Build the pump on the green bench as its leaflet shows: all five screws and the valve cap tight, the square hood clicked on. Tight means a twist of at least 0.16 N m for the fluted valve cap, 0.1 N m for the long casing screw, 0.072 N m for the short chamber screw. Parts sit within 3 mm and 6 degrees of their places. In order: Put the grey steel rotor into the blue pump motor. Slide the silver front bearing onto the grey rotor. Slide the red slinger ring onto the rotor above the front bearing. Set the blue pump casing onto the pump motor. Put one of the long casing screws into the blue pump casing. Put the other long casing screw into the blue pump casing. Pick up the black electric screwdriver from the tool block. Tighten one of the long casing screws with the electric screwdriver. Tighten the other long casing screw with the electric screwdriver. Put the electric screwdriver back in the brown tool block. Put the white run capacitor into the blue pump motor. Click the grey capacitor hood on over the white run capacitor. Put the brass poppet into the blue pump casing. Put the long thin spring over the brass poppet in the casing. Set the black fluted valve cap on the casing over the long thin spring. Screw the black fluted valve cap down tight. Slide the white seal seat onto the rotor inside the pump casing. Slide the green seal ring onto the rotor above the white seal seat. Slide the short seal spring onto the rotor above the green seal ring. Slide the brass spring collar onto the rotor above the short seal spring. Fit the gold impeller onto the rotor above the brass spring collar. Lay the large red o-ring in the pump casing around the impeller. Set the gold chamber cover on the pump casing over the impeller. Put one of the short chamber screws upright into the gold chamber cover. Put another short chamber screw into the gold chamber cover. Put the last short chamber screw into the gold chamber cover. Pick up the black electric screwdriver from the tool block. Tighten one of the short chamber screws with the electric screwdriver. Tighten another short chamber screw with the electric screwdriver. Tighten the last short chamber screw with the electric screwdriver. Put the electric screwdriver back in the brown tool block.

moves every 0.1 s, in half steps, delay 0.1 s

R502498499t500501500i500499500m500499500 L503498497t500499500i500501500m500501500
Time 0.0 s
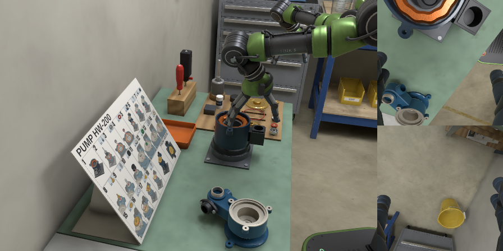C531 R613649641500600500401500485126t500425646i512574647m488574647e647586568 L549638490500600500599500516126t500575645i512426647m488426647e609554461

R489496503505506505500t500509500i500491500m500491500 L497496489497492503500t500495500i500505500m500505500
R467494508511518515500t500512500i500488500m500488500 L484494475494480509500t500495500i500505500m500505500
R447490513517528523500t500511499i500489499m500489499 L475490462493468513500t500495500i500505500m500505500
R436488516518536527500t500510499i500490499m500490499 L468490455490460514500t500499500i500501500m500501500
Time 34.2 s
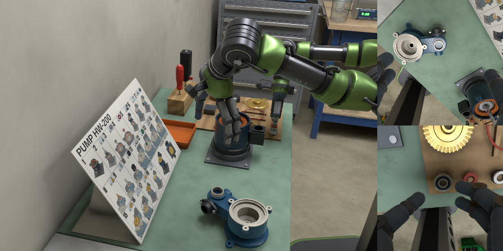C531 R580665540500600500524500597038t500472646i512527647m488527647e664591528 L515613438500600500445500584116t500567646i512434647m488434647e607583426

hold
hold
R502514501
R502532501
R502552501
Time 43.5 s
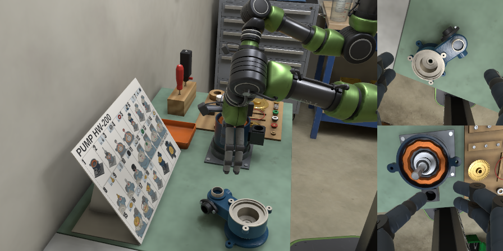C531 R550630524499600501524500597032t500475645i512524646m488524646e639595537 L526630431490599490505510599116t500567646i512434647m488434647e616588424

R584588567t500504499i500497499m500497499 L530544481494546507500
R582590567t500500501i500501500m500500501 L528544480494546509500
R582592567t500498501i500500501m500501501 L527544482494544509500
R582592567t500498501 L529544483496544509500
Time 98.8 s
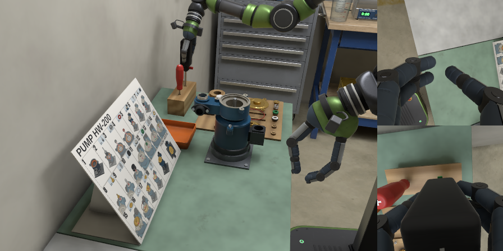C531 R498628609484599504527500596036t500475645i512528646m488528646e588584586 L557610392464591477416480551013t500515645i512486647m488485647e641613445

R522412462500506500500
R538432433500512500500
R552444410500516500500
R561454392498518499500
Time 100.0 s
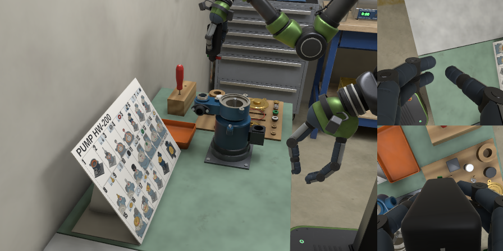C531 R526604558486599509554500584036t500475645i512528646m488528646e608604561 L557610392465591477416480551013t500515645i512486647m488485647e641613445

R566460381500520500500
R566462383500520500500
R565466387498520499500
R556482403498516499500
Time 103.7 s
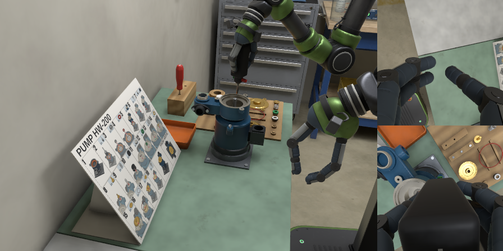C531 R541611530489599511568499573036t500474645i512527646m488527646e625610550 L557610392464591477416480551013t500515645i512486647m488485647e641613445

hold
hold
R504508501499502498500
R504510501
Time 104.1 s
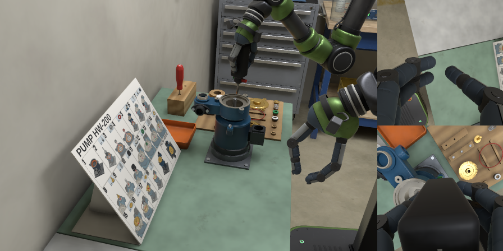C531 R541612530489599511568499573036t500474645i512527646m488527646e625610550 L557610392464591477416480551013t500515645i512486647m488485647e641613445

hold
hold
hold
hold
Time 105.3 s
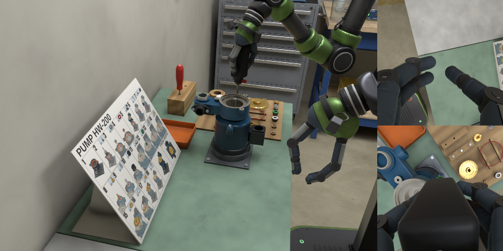C531 R541612530490599511569499572036t500474645i512527646m488527646e625610550 L557610392464591477416480551013t500515645i512486647m488485647e641613445

hold
hold
hold
hold
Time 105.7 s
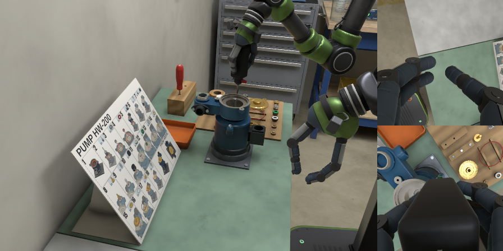C531 R541612530490599511569499572036t500474645i512527646m488527646e625610550 L557610392464591477416480551013t500515645i512486647m488485647e641613445

R504510501501502498500
hold
hold
hold
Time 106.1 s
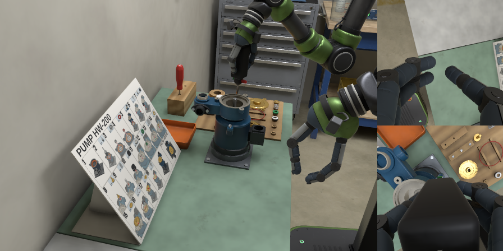C531 R541612530490599511570499572036t500474645i512527646m488527646e625610550 L557610392464591477416480551013t500515645i512486647m488485647e641613445

hold
hold
hold
R503510503
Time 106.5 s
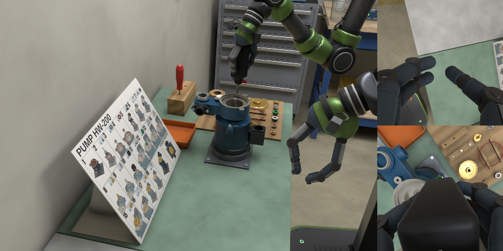C531 R541612530490599511569499572036t500474645i512527646m488528646e625610550 L557610392464591477416480551013t500515645i512486647m488485647e641613445

R503510503500504500500
hold
hold
hold
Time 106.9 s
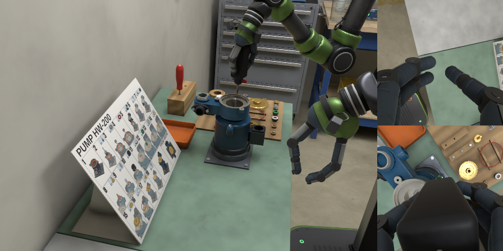C531 R541612530489599511569499573036t500474645i512527646m488528646e625610550 L557610392464591477416480551013t500515645i512486647m488485647e641613445

hold
hold
R504510501499506498500
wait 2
R503510503500506500500
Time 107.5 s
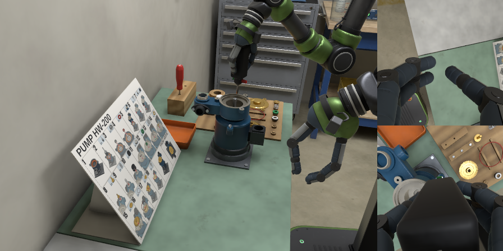C531 R541612530490599511569499572036t500474645i512527646m488528646e625610550 L557610392464591477416480551013t500515645i512486647m488485647e641613445

hold
hold
R503510503501506498500
hold
hold
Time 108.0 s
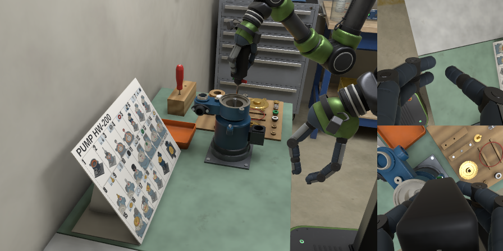C531 R541612530490599511569499572036t500474645i512527646m488528646e625610550 L557610392464591477416480551013t500515645i512486647m488485647e641613445

hold
hold
R506508502500496500500
R506504502500488500500
R505496503
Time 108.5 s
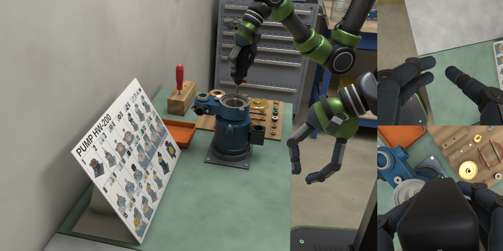C531 R541612530489599511566499575036t500474645i512527646m488527646e625610550 L557610392464591477416480551013t500515645i512486647m488485647e641613445

R503486503499494498500
R504464501
R503438497
R500414485500502500500
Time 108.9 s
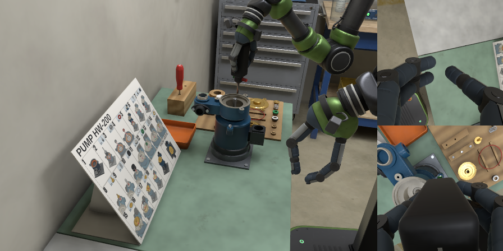C531 R541608530490599510565499576036t500474645i512527646m488527646e622609550 L556610392464591477416480551013t500515645i512486647m488485647e641613445

R496408468
R488414437499506502500
R481432408499508502500
R476462384499508502500
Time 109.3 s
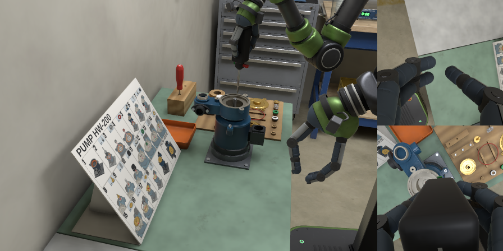C531 R538593519490599511567499574036t500474645i512527646m488527646e610604544 L557610392465591477416480551013t500515645i512486647m488485647e641613445

R475490374499508502500
R477518382499508502500
R481538400499508502500
R488556435
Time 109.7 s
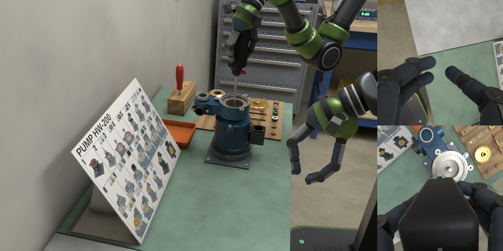C531 R534596499490599512571499571036t500474645i512527646m488527646e607601534 L557610392465591477416480551013t500515645i512486647m488485647e641613445

R495568464
R499564487499502502500
R502552499
R503530503
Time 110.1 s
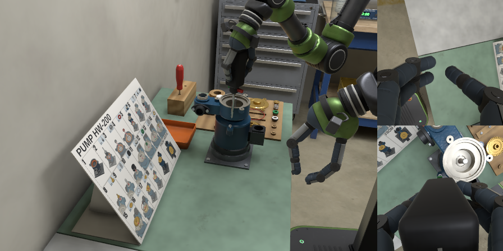C531 R533607496490599512572499570036t500474645i512527646m488527646e612603535 L557610392464591477416480551013t500515645i512486647m488485647e641613445

hold
hold
hold
hold
R501498502
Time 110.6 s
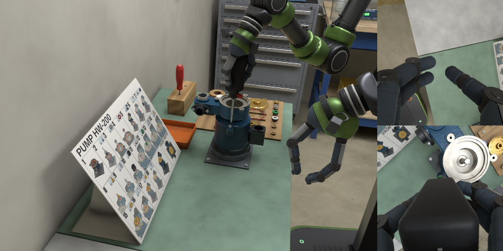C531 R533608496489599512572499570036t500474645i512527646m488527646e613604536 L557610392465591477416480551013t500515645i512486647m488485647e641613445

R499506502
R497516503498500499500
R499520504
R501518502
R502514501
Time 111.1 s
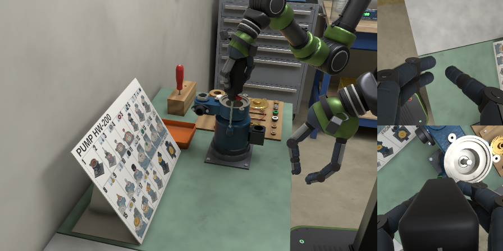C531 R533611496490599511572500570036t500474645i512527646m488527646e614604536 L557610392464591477416480551013t500515645i512486647m488485647e641613445

R504516501
R501512502
R501510502501502498500
R501510502
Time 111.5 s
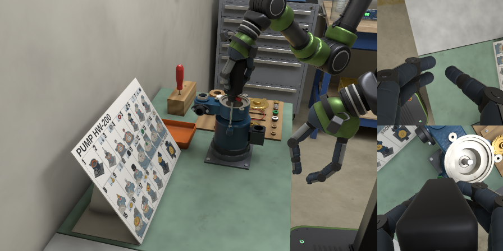C531 R533611496489599511572500570036t500474645i512527646m488527646e614604536 L557610392464591477416480551013t500515645i512486647m488485647e641613445

hold
hold
hold
hold
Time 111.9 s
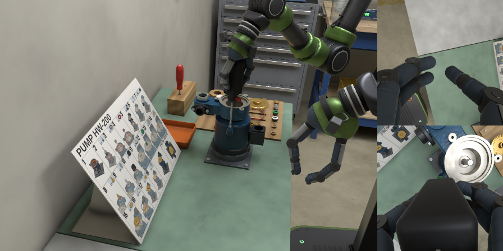C531 R533611496490599511572500569036t500474645i512527646m488527646e614604536 L557610392464591477416480551013t500515645i512486647m488485647e641613445

hold
hold
hold
R503508503500502500500
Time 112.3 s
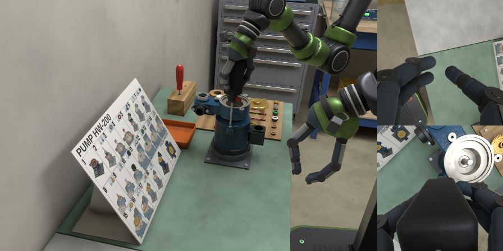C531 R533611496490599511572500569036t500474645i512527646m488527646e614604536 L557610392464591477416480551013t500515645i512486647m488485647e641613445

hold
R503510503
hold
hold
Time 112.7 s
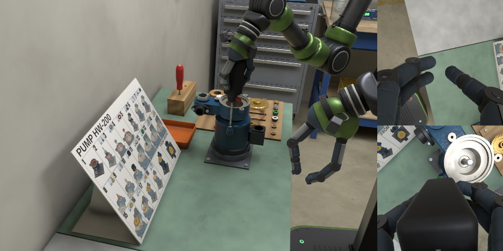C531 R533611496490599511573500569036t500474645i512527646m488527646e614605536 L557610392464591477416480551013t500515645i512486647m488485647e641613445

hold
hold
hold
hold
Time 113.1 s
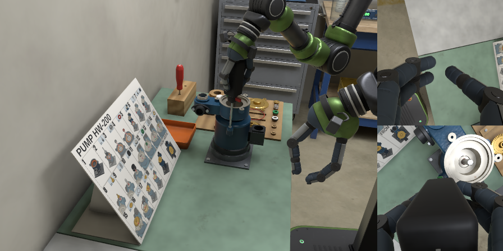C531 R533612496490599511573500569036t500474645i512527646m488527646e614605536 L557610392464591477416480551013t500515645i512486647m488485647e641613445

R504508501
R504510501498502499500
hold
hold
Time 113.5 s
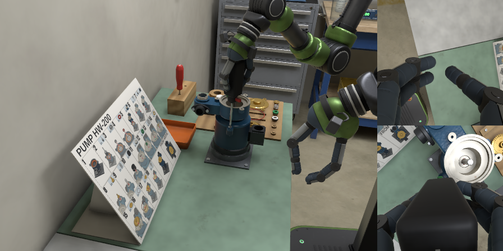C531 R533612496490599511573500568036t500474645i512527646m488527646e614605536 L557610392464591477416480551013t500515645i512486647m488485647e641613445

R503508503501502498500
hold
R503510503
hold
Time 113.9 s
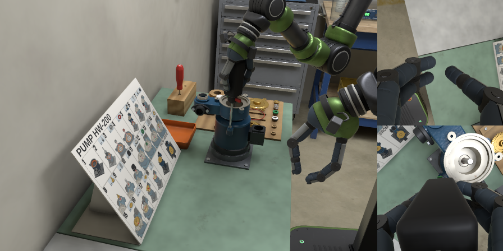C531 R533612496490599511574500568036t500474645i512527646m488527646e614605536 L557610392464591477416480551013t500515645i512486647m488485647e641613445

hold
hold
hold
hold
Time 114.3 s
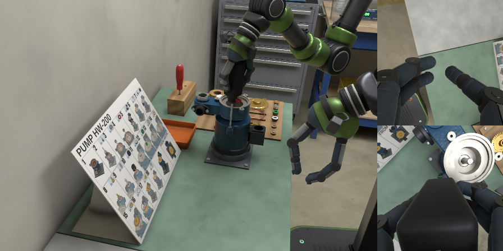C531 R533612496490599511574500568036t500474645i512527646m488527646e614605536 L557610392464591477416480551013t500515645i512486647m488485647e641613445

hold
R503510503500502500500
hold
hold
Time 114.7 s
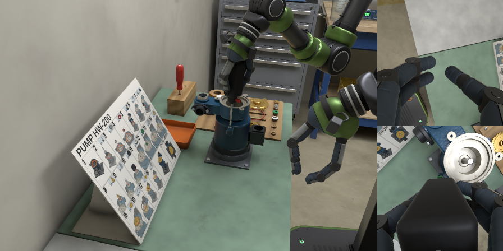C531 R533612496490599511574500567036t500474645i512527646m488527646e615605537 L557610392464591477416480551013t500515645i512486647m488485647e641613445

hold
hold
R503510503
hold
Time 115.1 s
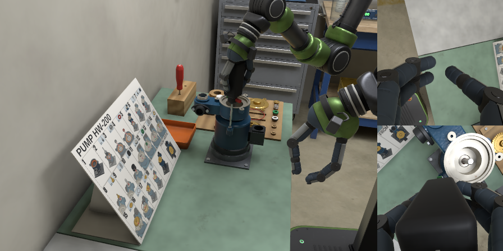C531 R533612496490599511573500568036t500474645i512526646m488528646e615605537 L557610392464591477416480551013t500515645i512486647m488485647e641613445

hold
hold
R503510503501506498500
hold
hold
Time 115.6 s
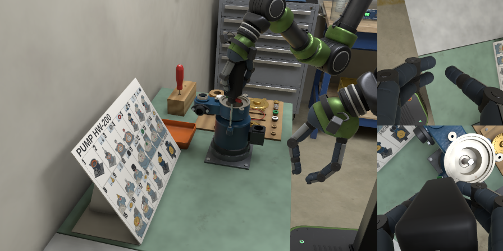C531 R533612496490599511573500568036t500474645i512526646m488528646e614605537 L557610392464591477416480551013t500515645i512486647m488485647e641613445

hold
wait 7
R503510503500506500500
hold
hold
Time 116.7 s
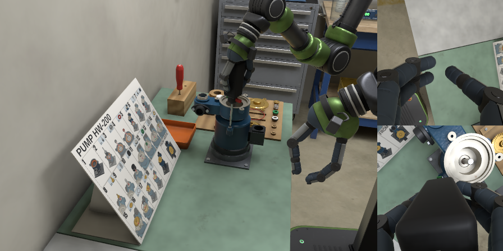C531 R533612496490599511573500568036t500474645i512526646m488528646e615605537 L557610392464591477416480551013t500515645i512486647m488485647e641613445

hold
R503510503501506498500t500521493m500479493
hold
hold
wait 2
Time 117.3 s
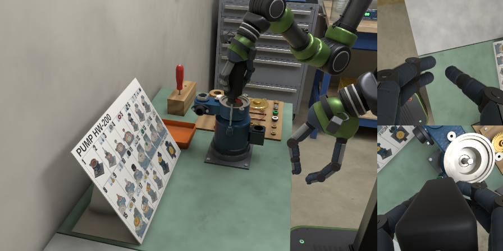C531 R533612496490599511574500567036t500474645i512526646m488528646e614605536 L557610392464591477416480551013t500515645i512486647m488485647e641613445

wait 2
R503508503500496500500
R503504503500488500500
R503496503501488498500
R503486503
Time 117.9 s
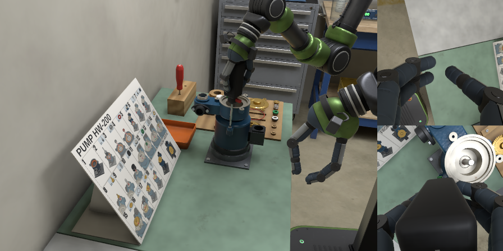C531 R533612496490599511570499572036t500474645i512527646m488527646e614605537 L557610392464591477416480551013t500515645i512486647m488485647e641613445

R503464503
R501440502
R502420507
R500414515
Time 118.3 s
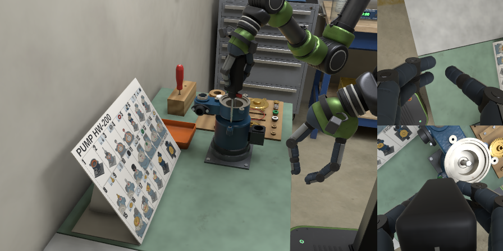C531 R533603497490599511569499572036t500474645i512527646m488527646e611603535 L557610392464591477416480551013t500515645i512486647m488485647e641613445

R492422539500496500500
R482438568500492500500
R472462600500488500500
R466480621500484500500
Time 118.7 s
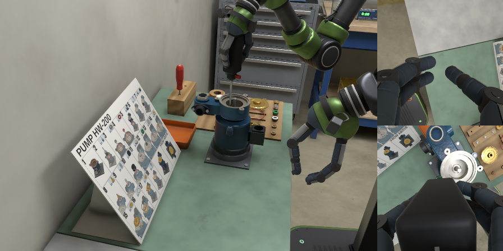C531 R530594505489599510567499575036t500474645i512527646m488527646e604600537 L557610392464591477416480551013t500515645i512486647m488485647e641613445

R465496635500484500500
R464506637500484500500
R465520635500484500500
R464530631500484500500
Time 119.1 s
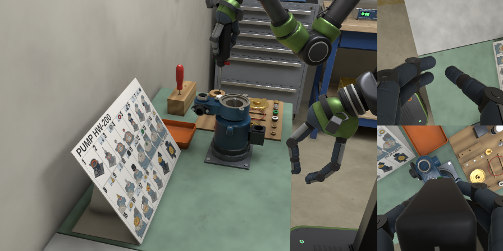C531 R523595528488599509559499581036t500474645i512527646m488527646e601600547 L557610392464591477416480551013t500515645i512486647m488485647e641613445

R464536631500484500500
R464538631499484502500
R464540631499484502500
R464540631499484502500i500481494m500481495
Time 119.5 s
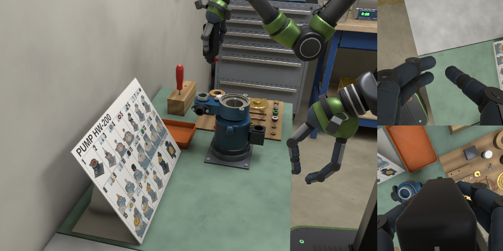C531 R516603553487599507550500587036t500474645i512527646m488527646e600600558 L557610392464591477416480551013t500515645i512486647m488485647e641613445

R464540631502484501500
R464540631502484501500
R464538629502484501500
R464540629499484502500
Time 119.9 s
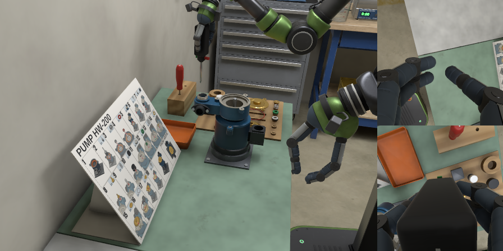C531 R509610575487599507541500591036t500474645i512527646m488527646e597597567 L557610392464591477416480551013t500515645i512486647m488485647e641613445

R464538629499484502500
R466540630499484502500
R466538630501484502500
R468540624502486501500
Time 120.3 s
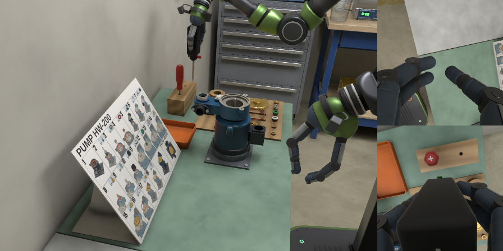C531 R503617595486599505534500594036t500474645i512527646m488527646e592591578 L557610392464591477416480551013t500515645i512486647m488485647e641613445

R471544602502488501500
R480548577502490501500
R488542545
R497532520
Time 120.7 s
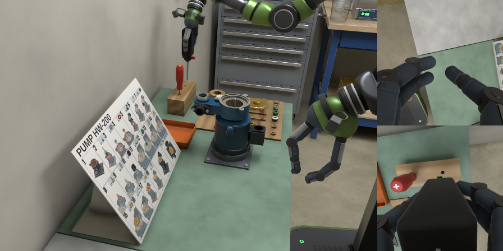C531 R498626610486599504527500596036t500474645i512527646m488527646e588584586 L557610392464591477416480551013t500515645i512486647m488485647e641613445

R500516506
hold
R502498499
hold
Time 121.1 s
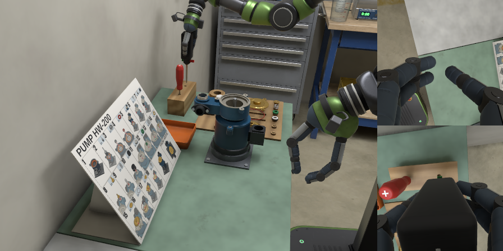C531 R498628611485599505527500596036t500474645i512527646m488527646e588584586 L557610392465591477416480551013t500515645i512486647m488485647e641613445

hold
hold
hold
R503496495
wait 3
